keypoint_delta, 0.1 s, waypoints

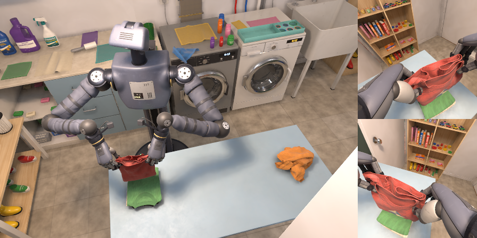R -341 990 612, 40 90 17, 15 12 -98, 3, tips 15 41 122, 21 59 126, 4 60 125, -12 54 122, -28 55 109. L -207 989 621, -43 90 11, 0 -12 99, 0, tips 16 -42 123, 20 -58 126, 3 -55 126, -13 -49 122, -27 -51 110. Base. Camera 1237, -5 75 66, 100 6 0

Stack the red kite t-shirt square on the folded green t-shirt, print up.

R501508520501500492500499501t503524488i499482493m500491496r500500500l500500500 L501507522501500502501500493t503476488i500520492m501509496r500499500l500499500 B500500500
